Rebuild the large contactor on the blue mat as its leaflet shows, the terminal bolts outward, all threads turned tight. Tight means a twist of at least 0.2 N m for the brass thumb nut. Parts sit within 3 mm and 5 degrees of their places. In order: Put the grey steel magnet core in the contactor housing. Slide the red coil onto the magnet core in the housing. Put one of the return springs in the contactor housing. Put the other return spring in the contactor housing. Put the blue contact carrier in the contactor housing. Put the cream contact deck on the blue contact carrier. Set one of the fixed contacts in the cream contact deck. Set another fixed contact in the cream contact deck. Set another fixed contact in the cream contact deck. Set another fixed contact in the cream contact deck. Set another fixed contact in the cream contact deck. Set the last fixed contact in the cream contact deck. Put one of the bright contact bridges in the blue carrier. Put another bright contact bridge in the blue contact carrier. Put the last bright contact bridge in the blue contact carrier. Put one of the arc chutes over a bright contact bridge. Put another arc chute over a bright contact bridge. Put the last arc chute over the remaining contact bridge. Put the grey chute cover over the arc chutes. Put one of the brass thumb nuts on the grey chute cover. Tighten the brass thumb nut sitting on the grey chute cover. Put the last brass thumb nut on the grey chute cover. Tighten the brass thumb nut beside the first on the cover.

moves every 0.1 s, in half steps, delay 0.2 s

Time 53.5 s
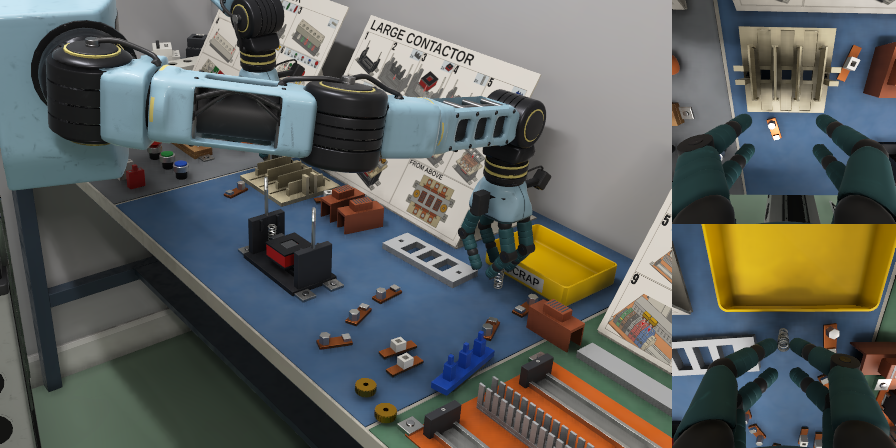C528 R559658522499600500561500420011t519486631i519513632m481512631r481487631e502588474 L468646601500600500561500421066t519541631i519459631m481459631r481541631e414564649

Rm500495500r500504500
Rr500504500
Rm500496500r500504500
Rr500504500
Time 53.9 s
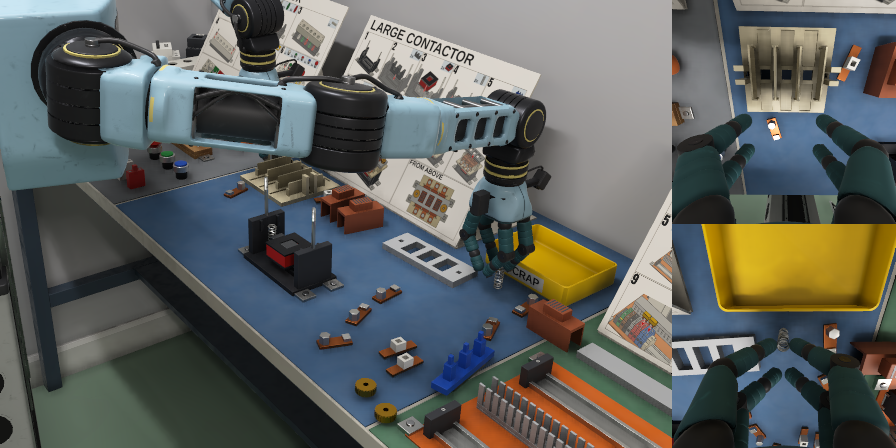C528 R559658522499600500561500420012t519485631i519513631m481507631r481491631e502588474 L468646601500600500561500421066t519541631i519459631m481459631r481541631e414564649

Rt500502499i500497499m500497499r500502499
Rt500504499i500494499m500495498r500504498
R498496498
R496482500r500504498
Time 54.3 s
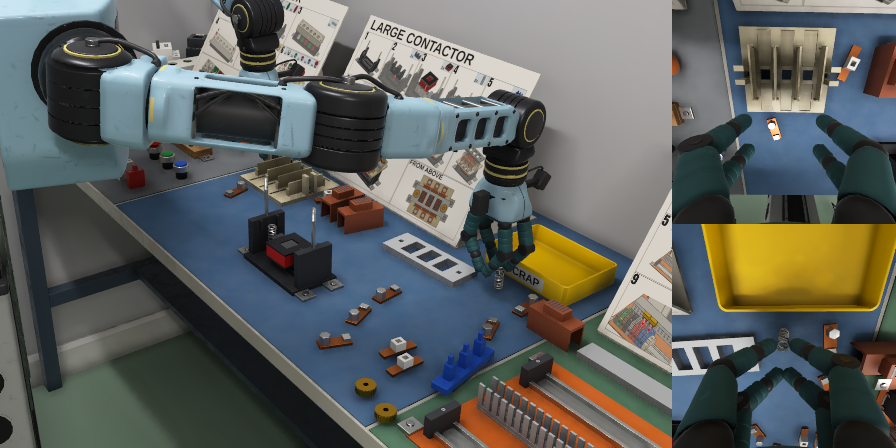C528 R559658522499600500561500420011t519486631i519513631m481506631r481492631e502588474 L468646601500600500561500421066t519541631i519459631m481459631r481541631e414564649

R490464503502496500500i500495498
R468440516500480500500
R439422529500460500500
R405416548498434502500
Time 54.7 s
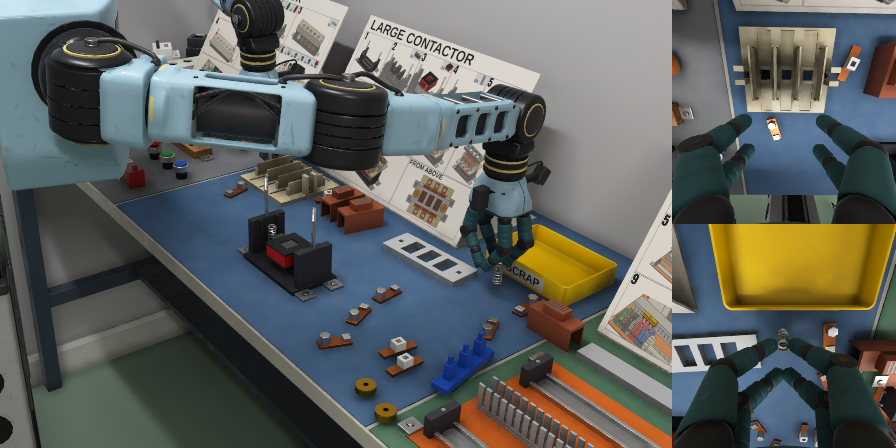C528 R558654523500600500563500422010t519486631i519512631m481506631r481493631e502586472 L468646601500600500561500421066t519541631i519459631m481459631r481541631e414564649

R378418561496416502500
R358422559494402503500
R345426551494396503500
R338426525494392503500
